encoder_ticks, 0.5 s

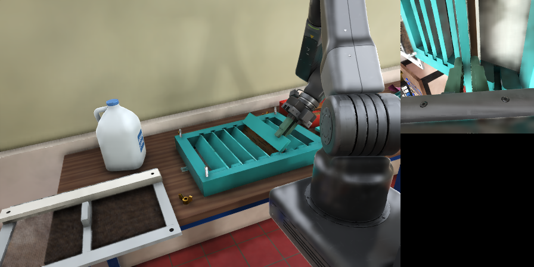R joints 26 49 99 45 65 -58, 402 -63 87, 0 71 -71, 0 -71 -71, 10. Torso joints 448. Base. Camera -301 420 533, 86 -25 -45, -33 -94 -9
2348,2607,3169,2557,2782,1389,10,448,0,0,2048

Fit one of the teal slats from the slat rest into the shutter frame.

2393,2550,3162,2470,2747,1427,0,448,0,0,2048
